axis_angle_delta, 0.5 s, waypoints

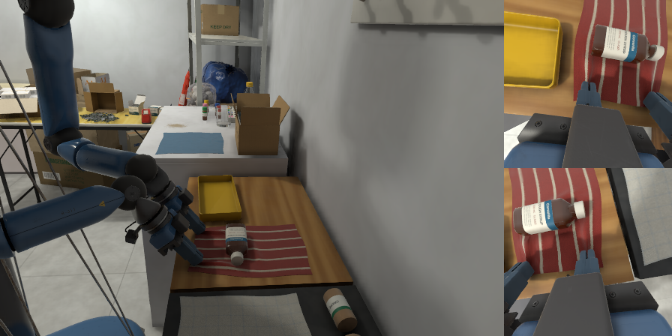R 443 -66 22, 62 0 -79, 0 -100 0, 2. L 441 61 21, 62 0 -79, 0 -100 0, 2. Base. Camera 510 -699 540, 8 91 -40, 100 -7 4

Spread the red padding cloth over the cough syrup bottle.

right position: 4.1 -0.2 4.8; rotation: 0.00 1.00 -0.01 18.3; gripper: 0.4
left position: 4.2 0.2 4.8; rotation: 0.01 1.00 -0.01 17.8; gripper: 0.2
base: 0.0 0.0 0.0
